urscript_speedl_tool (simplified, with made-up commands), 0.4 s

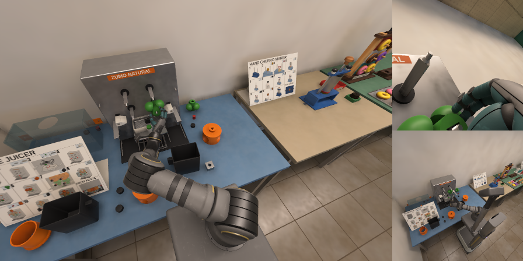R -202 542 571, -39 -12 91, 82 -49 29, 50, tips 12 6 105, 18 71 106, 3 67 105. Base. Camera 785, 0 77 64, 100 0 0

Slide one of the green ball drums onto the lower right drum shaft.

speedl(in_tool([0.005, 0.001, -0.047, 0.00, 0.00, 0.00]), a=5)
rq_move(83)
set_thumb([0.000, 0.003, 0.000])
set_index([0.000, 0.000, 0.000])
set_middle([0.000, -0.004, -0.002])
set_base([0.000, 0.000, 0.000])
